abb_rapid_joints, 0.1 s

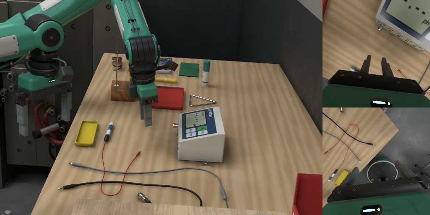R joints 110 15 -89 86 -71 97 -108, 572 13 158, 0 0 -100, 0 -100 0, 110. L joints -39 135 31 104 113 -72 94, 568 376 60, 1 15 -99, 84 -54 -8, 32. Torso joints 422. Camera 1460 -709 659, -57 73 -37, 77 63 6
T_ROB_R: MoveAbsJ [109.7,14.6,-88.9,85.6,-71.5,97.3,-107.5], vmax, fine, tool0;
T_ROB_R: g_MoveTo 110.0;
T_ROB_L: MoveAbsJ [-38.9,135.2,31.2,103.6,112.9,-72.5,94.0], vmax, fine, tool0;
T_ROB_L: g_MoveTo 32.0;
Set_torso [422.2];

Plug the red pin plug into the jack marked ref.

T_ROB_R: MoveAbsJ [109.6,14.6,-89.0,85.7,-71.5,97.2,-107.5], vmax, fine, tool0;
T_ROB_L: MoveAbsJ [-42.6,136.8,35.6,101.8,112.0,-74.6,106.1], vmax, fine, tool0;
Set_torso [423.3];
